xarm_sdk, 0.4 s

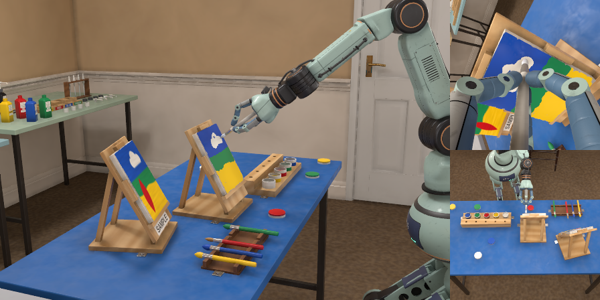R 590 25 263, 78 -22 -58, -56 15 -82, 6, tips 0 -12 145, 9 4 145, -10 4 145. Base. Camera 427 1634 608, 12 -96 -25, -99 -12 -1
arm.set_servo_cartesian([589.5, 25.4, 262.6, -125.4, -0.5, -105.4])
arm.set_gripper_position(38)
arm.move_thumb(0.0, -12.1, 144.8)
arm.move_index(9.2, 3.9, 144.6)
arm.move_middle(-10.5, 4.5, 145.0)
base.move(0.0, 0.0, 0.0)

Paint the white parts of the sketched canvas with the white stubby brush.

arm.set_servo_cartesian([603.7, 44.6, 278.5, -125.3, -0.5, -105.4])
arm.set_gripper_position(0)
arm.move_thumb(0.0, 5.4, 134.3)
arm.move_index(-3.3, -6.9, 135.5)
arm.move_middle(2.5, -5.6, 136.0)
base.move(0.2, 0.0, 0.0)
